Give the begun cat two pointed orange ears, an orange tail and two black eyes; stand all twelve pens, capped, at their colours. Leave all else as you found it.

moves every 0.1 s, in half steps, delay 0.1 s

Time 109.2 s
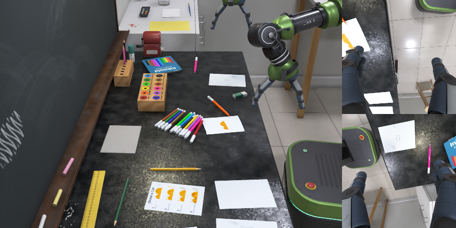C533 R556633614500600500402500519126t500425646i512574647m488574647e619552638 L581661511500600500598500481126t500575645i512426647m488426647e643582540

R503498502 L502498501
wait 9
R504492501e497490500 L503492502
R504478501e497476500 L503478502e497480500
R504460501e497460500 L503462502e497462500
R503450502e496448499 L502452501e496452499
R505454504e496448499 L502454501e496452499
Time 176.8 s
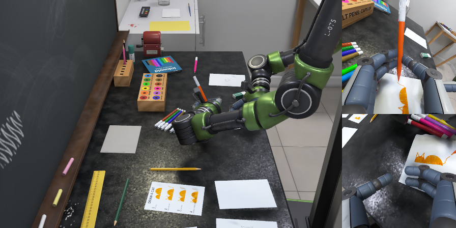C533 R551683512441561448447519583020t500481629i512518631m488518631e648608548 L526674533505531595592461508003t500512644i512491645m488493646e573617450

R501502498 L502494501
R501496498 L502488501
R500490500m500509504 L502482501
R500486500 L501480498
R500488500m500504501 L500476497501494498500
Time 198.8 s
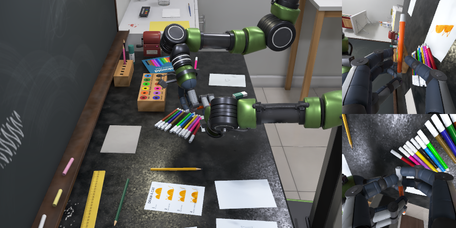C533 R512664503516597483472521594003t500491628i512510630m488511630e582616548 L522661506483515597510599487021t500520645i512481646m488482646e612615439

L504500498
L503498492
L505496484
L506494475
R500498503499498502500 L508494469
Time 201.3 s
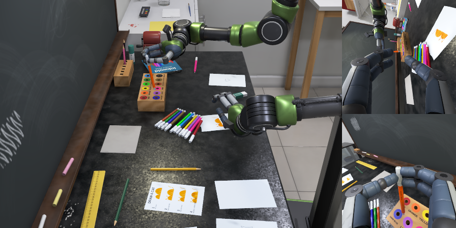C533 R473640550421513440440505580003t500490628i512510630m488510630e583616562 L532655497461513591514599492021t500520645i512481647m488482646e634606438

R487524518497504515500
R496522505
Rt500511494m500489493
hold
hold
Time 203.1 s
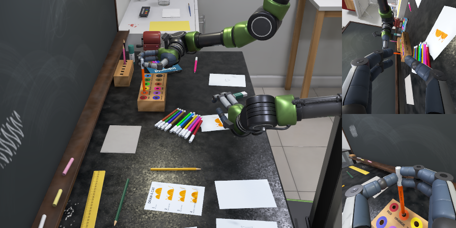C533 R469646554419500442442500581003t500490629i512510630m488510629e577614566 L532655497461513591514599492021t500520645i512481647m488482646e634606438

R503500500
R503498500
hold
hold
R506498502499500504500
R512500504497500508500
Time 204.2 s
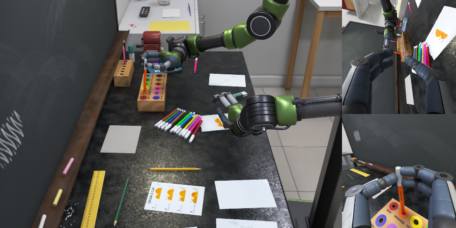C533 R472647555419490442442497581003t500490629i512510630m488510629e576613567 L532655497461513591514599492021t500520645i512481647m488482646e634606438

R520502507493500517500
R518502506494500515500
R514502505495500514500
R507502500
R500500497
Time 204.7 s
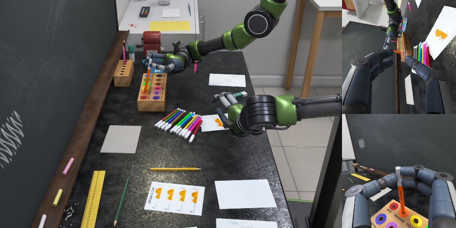C533 R476647557421478443443495582003t500490629i512510630m488510629e574612569 L532655497461513591514599492021t500520645i512481647m488482646e634606438

R495502496
R494502495
R497506498
R500506497
R501506498
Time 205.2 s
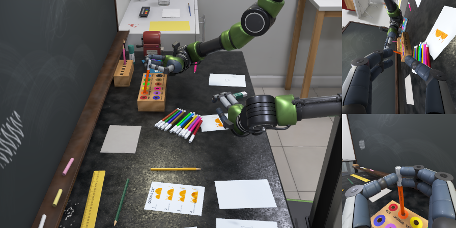C533 R475648556421476443443494582003t500490629i512510630m488510629e572611570 L532655497461513591514599492021t500520645i512481647m488482646e634606438

R503508500
hold
hold
hold
hold
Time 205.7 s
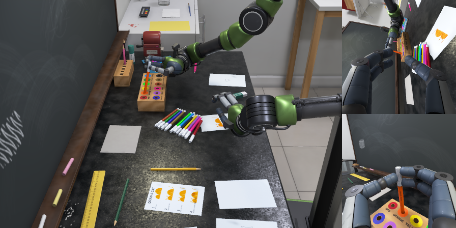C533 R475650556421476443443494582003t500490629i512510630m488510629e570611570 L532655497461513591514599492021t500520645i512481647m488482646e634606438

hold
R497498498501500496500
R494498495503500492500
R492498494504500488500
R492498494505500486500
R491498496505500486500
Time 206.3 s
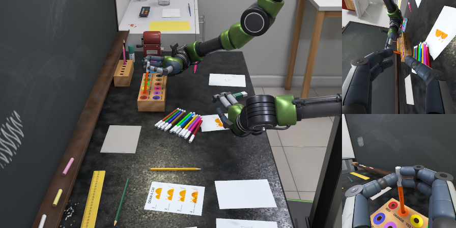C533 R473650556420481443442496582003t500490629i512510630m488510629e571611570 L532655497461513591514599492021t500520645i512481647m488482646e634606438

R491498496504500488500
R491500496504500488500
R491500496505500486500
R489502495505500486500
R489502495505500489500
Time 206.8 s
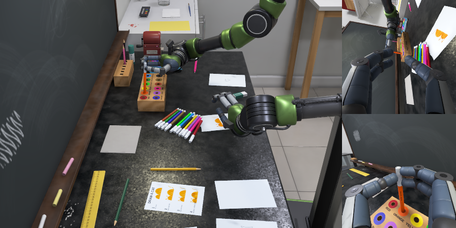C533 R471650555419492442442499582003t500490629i512510630m488510629e573612568 L532655497461513591514599492021t500520645i512481647m488482646e634606438

R492510494505500489500
R494518495504500491500
R495520496
R497516498501500496500
hold
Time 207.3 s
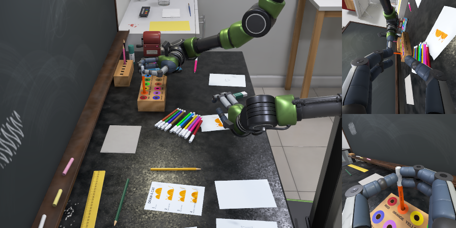C533 R469653554419499442442500581003t500490629i512510630m488510629e572612568 L532655497461513591514599492021t500520645i512481647m488482646e634606438

hold
Ri500489493
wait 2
Rt500506497i500494497m500495497
Rt500501500i500500501m500499500
Rt500499500i500501500m500501500
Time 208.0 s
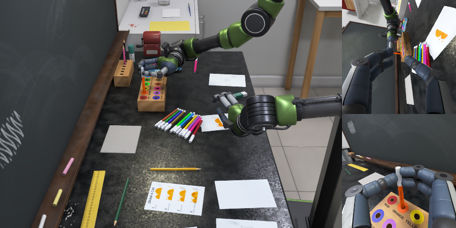C533 R469654554419500442442501581003t500490629i512510630m488510629e571612568 L532655497461513591514599492021t500520645i512481647m488482646e634606438

Rt500497500i500503500m500503500
Rt500496499i500503499m500504499
Rt500493500i500506500m500506500
Rt500494500
Rm500503501
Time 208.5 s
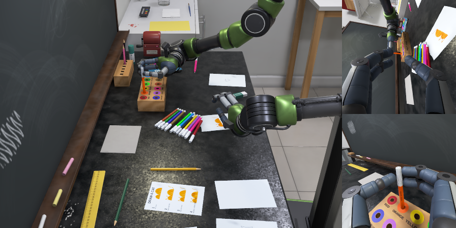C533 R469654554419500442442501581012t500485629i512514630m488515629e571612568 L532655497461513591514599492021t500520645i512481647m488482646e634606438

hold
Ri500501500
hold
hold
R500486500
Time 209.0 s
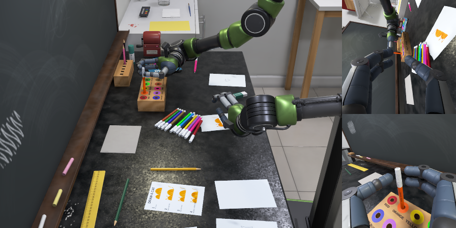C533 R469654554419500442442501581020t500481629i512518631m488518630e571612568 L532655497461513591514599492021t500520645i512481647m488482646e634606438

R502466501
R506442502504500498500
R518420503512500494500
R531426505525500486500
R550460507541500475500
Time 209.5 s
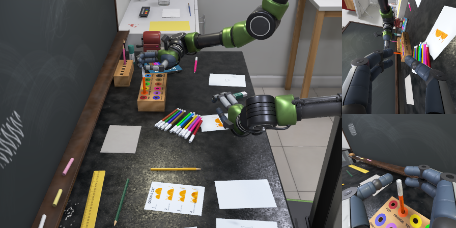C533 R469646555419503442442500581020t500481629i512518631m488518630e577614566 L532655497461513591514599492021t500520645i512481647m488482646e634606438

R562498501552502463500
R564520490555502456500
R562532476554502453500
R557540463554500453500
R555550446553500452500
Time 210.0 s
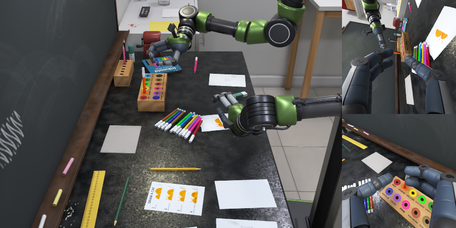C533 R482645554425545451440487579020t500481629i512518631m488518630e591618559 L532655497461513591513599492021t500520645i512481647m488482646e634606438

R551556433553498452500
R549562419553494452500
R546568407554490453500
R540572398558488455500
R536574390558486458500
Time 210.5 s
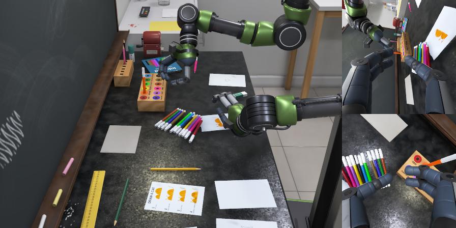C533 R493659539450583477432479570020t500481629i512518631m488518630e594618554 L532655497461513591513599492021t500520645i512481647m488482646e634606438

R532572395554486463500
R526566407545486469500
R520558433533488475500
R511552461519492484500
R506538485509496492500
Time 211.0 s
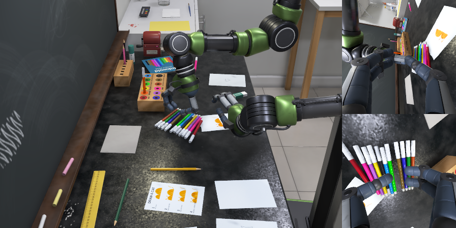C533 R500676519476597509419475553020t500481629i512518631m488518630e582616547 L532655497461513591514599492021t500520645i512481647m488482646e634606438

R504522498502498497500
hold
hold
hold
R501510498500498500500
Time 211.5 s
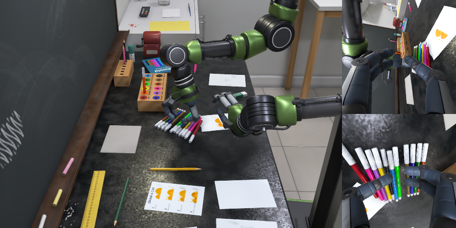C533 R501681517479597513417476551020t500481629i512518631m488518630e580615545 L532655497461513591514599492021t500520645i512481647m488482646e634606438

R500520497
R500522497
R500516497
R498508493
R494504488
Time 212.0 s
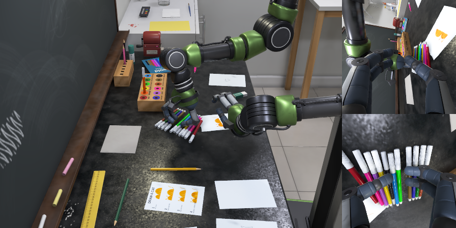C533 R501684516479597513417476550019t500482629i512518631m488518630e579615545 L532655497461513591514599492021t500520645i512481647m488482646e634606438

R486504475
R480502463500498500500t500498502
R476502455t500497502
R476502455t500497503
R482502464t500496503
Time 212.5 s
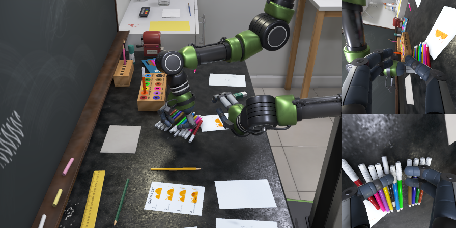C533 R497684511480597512416476549018t500483628i512518631m488518630e574613542 L532655497461513591513599492021t500520645i512481647m488482646e634606438

R489500477
R495494489t500496503
R499486494497500498500t500495503
R502486491494500491500
R502490487489500485500
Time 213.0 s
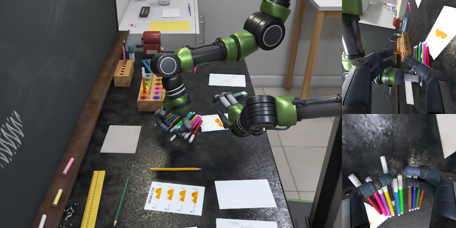C533 R494683505480597512416477549021t500480631i512518631m488518630e570611539 L532655497461513591514599492021t500520645i512481647m488482646e634606438

R504498481485500477500t500502498
R505504476483500473500
R505502476483500473500
R504502481486500475500
R504500488489500482500t500501500
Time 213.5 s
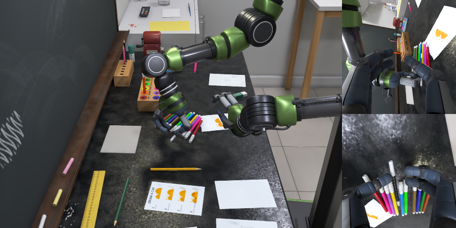C533 R495683501497600502414496550021t500480630i512518631m488518630e561607537 L532655497461513591514599492021t500520645i512481647m488482646e634606438

R503500492494500488500
hold
hold
hold
hold
